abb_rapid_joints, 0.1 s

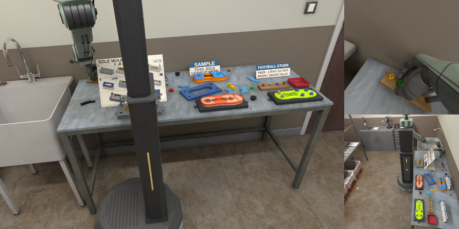R joints 72 46 30 -26 -47 45, 264 -733 36, 1 1 -100, -25 -97 -1, 26, tips 20 34 149, 31 79 150, 8 79 150, -13 48 80. Torso joints 744. Base. Camera -174 1000 825, -7 -82 -57, -99 11 -4
MoveAbsJ [72.3,46.0,30.2,-25.7,-47.0,45.3], vmax, fine, tool0;
g_MoveTo 26.1;
Set_thumb [19.7,33.6,149.0];
Set_index [31.0,78.8,150.0];
Set_middle [8.0,78.9,149.6];
Set_ring [-13.4,48.1,79.5];
Set_torso [744.4];
Set_base [0.0,0.0,0.0];

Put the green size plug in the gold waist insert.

g_MoveTo 23.3;
Set_thumb [19.7,36.6,149.0];
Set_index [31.0,76.8,150.0];
Set_middle [8.0,78.7,150.3];
Set_ring [-13.4,48.3,80.4];
Set_base [0.2,0.0,0.0];
